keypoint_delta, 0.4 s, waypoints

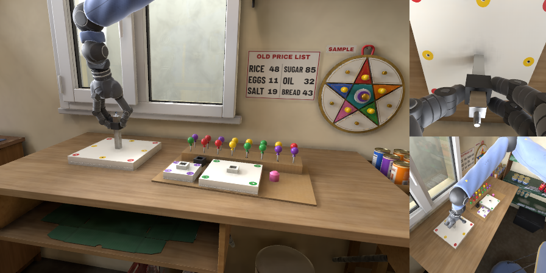R -327 210 952, 7 93 35, -98 0 21, 29, tips 0 -26 176, 15 25 178, -15 25 178. Base. Camera 1196, 1 26 96, 100 -2 0

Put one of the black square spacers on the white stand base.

R501561499484500504514500497t500513496i500489497m500489496 B500500500
